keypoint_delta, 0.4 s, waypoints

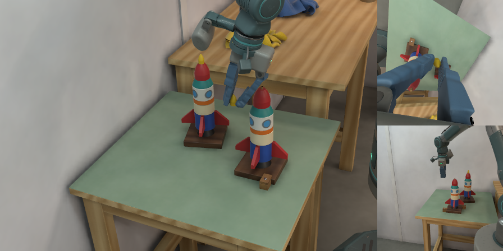R 55 572 1002, -25 96 9, -89 -27 36, 14. Base. Camera 823, -4 54 84, 100 7 0

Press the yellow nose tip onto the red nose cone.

R564479555498499503508502499 B500500500
